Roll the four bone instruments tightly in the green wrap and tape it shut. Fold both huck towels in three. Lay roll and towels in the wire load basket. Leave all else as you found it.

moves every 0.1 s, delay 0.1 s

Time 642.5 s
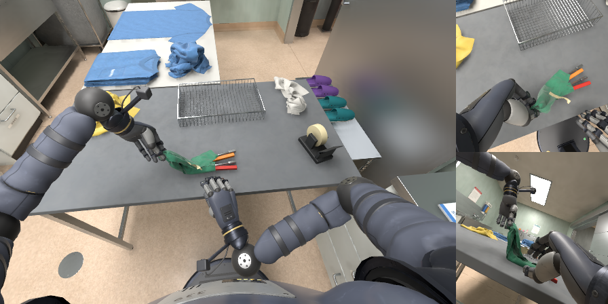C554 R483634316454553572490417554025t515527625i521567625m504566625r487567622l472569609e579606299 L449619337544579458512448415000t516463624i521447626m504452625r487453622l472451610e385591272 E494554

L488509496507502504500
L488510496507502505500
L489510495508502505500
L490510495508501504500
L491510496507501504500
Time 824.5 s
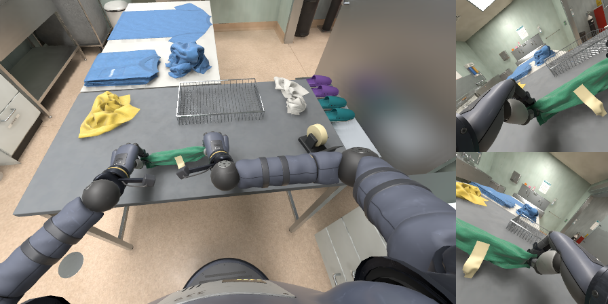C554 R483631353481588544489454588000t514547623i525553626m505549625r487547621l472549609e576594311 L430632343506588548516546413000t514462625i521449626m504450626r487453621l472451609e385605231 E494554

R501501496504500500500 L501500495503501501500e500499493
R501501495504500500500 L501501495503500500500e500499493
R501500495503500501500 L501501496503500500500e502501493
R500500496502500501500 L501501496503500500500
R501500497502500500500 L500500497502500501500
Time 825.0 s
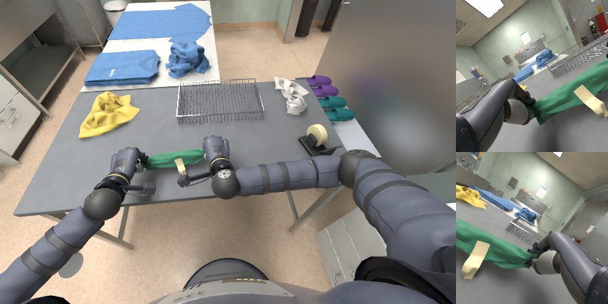C554 R483632351480585549490448585000t514547623i525553626m505549625r487547621l472549609e576595310 L431632341505585553515552416000t514462625i521449626m504450626r487453621l472451609e386606227 E494554

L500500497
R500500499501500500500 L500499499501500500500
hold
hold
hold
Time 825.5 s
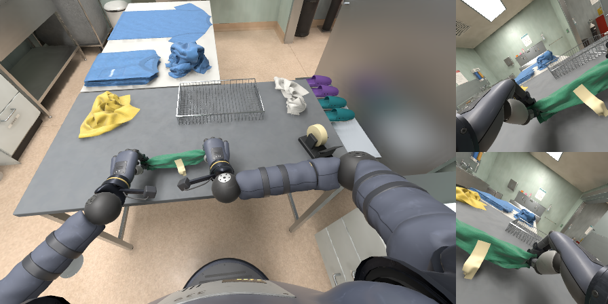C554 R483632350480584551490447584000t514547623i525553626m505549625r487547621l472549609e576595310 L431632340505584555515553417000t514462625i521449626m504450626r487453621l472451609e386606226 E494554

hold
hold
hold
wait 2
R502496502 L501495502
R503491505 L502491505
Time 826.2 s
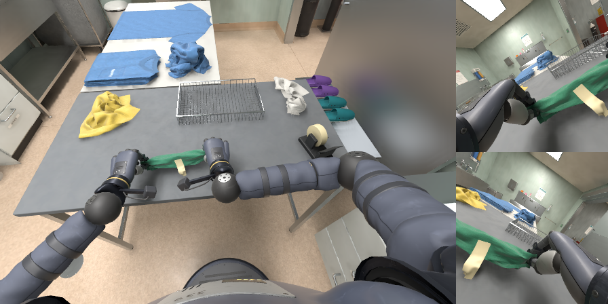C554 R483632350480584551490447584000t514547623i525553626m505549625r487547621l472549609e576595310 L431632340505584554515553417000t514462625i521449626m504450626r487453621l472451609e386606226 E494554

R504488508 L503488508500501500500
R504486509 L504486510
R505486510 L504485512
R506487511 L505487512
R507489512499501500500 L506489513500501500500
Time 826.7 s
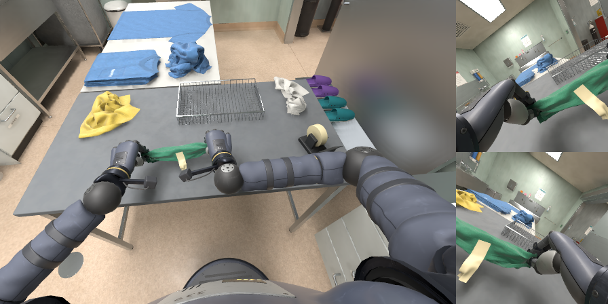C554 R485625355480584551490447584000t514547623i525553626m505549625r487547621l472549609e579591312 L433625345505584554514553417000t514462625i521449626m504450626r487453621l472451609e386606234 E494554

R508490513 L507491515
R508492514500501500500e506490504 L508493516500501500500
R509494515e507491503 L509494516
R509495516500501500500e507492502 L508494517500501500500
R509494516e506493502 L509494517
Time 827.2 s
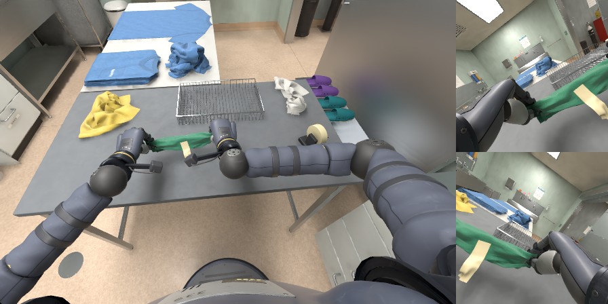C554 R489621362481584551491447584000t514547623i525553626m505549625r487547621l472549609e582588313 L436622353506584554513553416000t514462625i521449626m504450626r487453621l472451609e388608242 E494554

R509494515500501500500e506493502 L509494517500501500500
R510494515501502500500e506494501 L509494516
R510494515e506493501 L508494516500501500500
R509495515 L508494516
R509495515500501501500 L508495516500501500500
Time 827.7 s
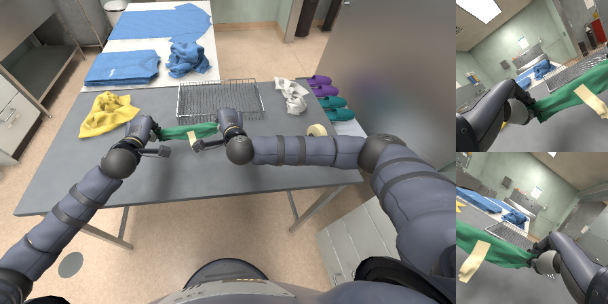C554 R494618371482584551493447584000t514547623i525553626m505549625r487547621l472549609e586583314 L441619363507584553511553416000t514462625i521449626m504450626r487453621l472451609e393609255 E494554

R509494515 L509495516
R509494515500501500500 L509494516501501500500
R509494515 L509494517501502500500
R509495516500501500500 L508495517
R509495516 L507495517500501500500e506496517
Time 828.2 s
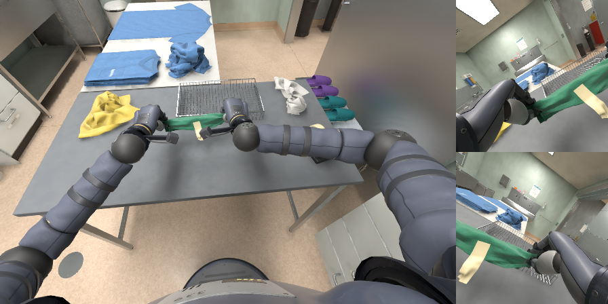C554 R499616380482584551495447585000t514547623i525553626m505549625r487547621l472549609e588581314 L446616372508584554509553416000t514462625i521449626m504450626r487453621l472451609e398609264 E494554

R507496516500501500500 L506496517e506495517
R506497516 L506497517
R505498516 L505498517
R505498517e498494504 L504498518500501500500
R504499518500501500500e497494504 L504499519
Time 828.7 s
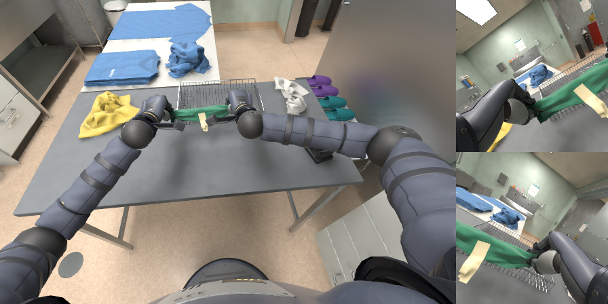C554 R503615389483584551496447585000t514547623i525553626m505549625r487547621l472549609e588578316 L449615382509584553509553415000t514462625i521449626m504450626r487453621l472451609e402608273 E494554

R504500518e495496504 L504499519
R504500518 L504499519
R504499518 L504499518501501500500
R504498518501501500500 L504499518
R504499517 L503499518
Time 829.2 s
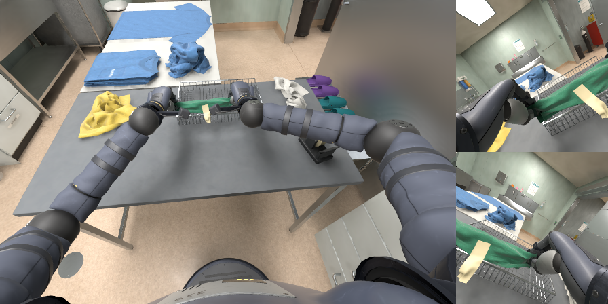C554 R505615399484584552496447585000t514547623i525553626m505549625r487547621l472549609e585577317 L452615393509584553507553415000t514462625i521449626m504450626r487453621l472451609e407605280 E494554

R504500517 L504499519
R504499517 L504500518
R504499517 L504499518500501500500
R504499517500501500500e493496504 L504499518
R504501516e493495504 L503500517
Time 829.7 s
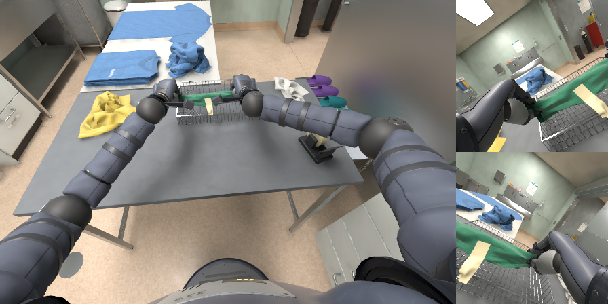C554 R507615409484584552497447585000t514547623i525553626m505549625r487547621l472549609e582576319 L454614403510584553507553415000t514462625i521449626m504450626r487453621l472451609e413602288 E494554

R503503515 L503503516
R502507512 L502507513
R502511508 L501510510
R501513505 L500513506
R500512503 L500513503
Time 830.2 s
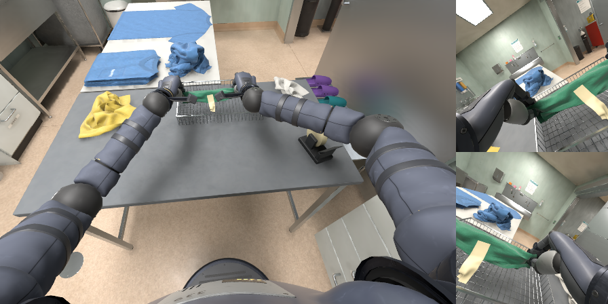C554 R508619416485584552498447585000t514547623i525553626m505549625r487547621l472549609e578577320 L455619410510584553507553415000t514462625i521449626m504450626r487453621l472451609e418601291 E494554

R500510501 L500511501
R500508501 L500508501
hold
hold
R500499499
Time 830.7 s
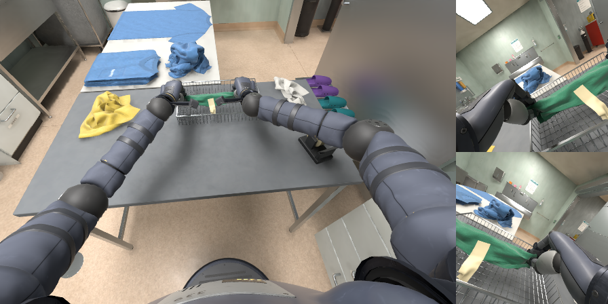C554 R508623417485584552498447585000t514547623i525553626m505549625r487547621l472549609e576579319 L455623412510584553507553415000t514462625i521449626m504450626r487453621l472451609e419602291 E494554

L499500499
hold
hold
hold
R500500499 L500500499
R500501498 L500501499
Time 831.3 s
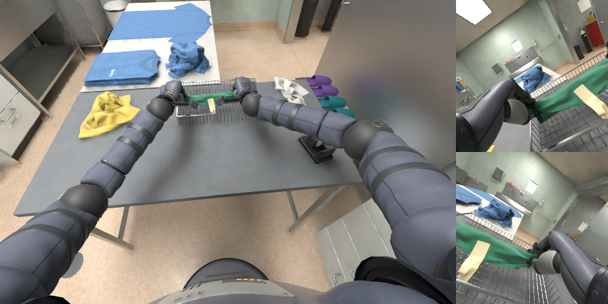C554 R508623417485584552498447585000t514547623i525553626m505549625r487547621l472549609e576579319 L455623411510584553507553415000t514462625i521449626m504450626r487453621l472451609e419602291 E494554

R500502497 L500502498500501500500
R500503497500501501500 L500502497
R500502496 L500501495
R500500494 L500499495
R501498494 L500499494
